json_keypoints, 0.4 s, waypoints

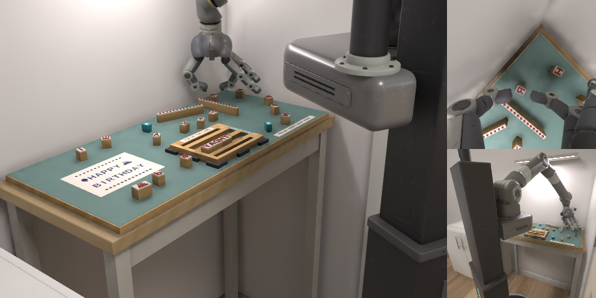R 742 41 918, 17 -10 -98, -40 -92 2, 32, tips 0 -29 158, 30 124 157, 0 26 160, -30 122 160. Base. Camera -675 661 1387, 84 -38 -39, -42 -91 -1
{"arm": {"points": [721.0, 52.6, 1035.4, 752.2, 64.3, 917.3, 731.4, 17.0, 918.4], "thumb": [0.0, -28.8, 157.6], "index": [30.3, 124.2, 157.2], "middle": [0.0, 26.1, 159.7], "ring": [-30.3, 121.8, 159.6]}, "base": [0.0, 0.0, 0.000]}

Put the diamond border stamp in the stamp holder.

{"arm": {"points": [719.4, 52.4, 1017.3, 749.1, 62.4, 899.4, 732.9, 21.3, 900.1], "thumb": [0.0, -24.3, 157.6], "index": [30.3, 123.9, 157.4], "middle": [0.0, 22.1, 159.7], "ring": [-30.3, 124.8, 156.6]}}
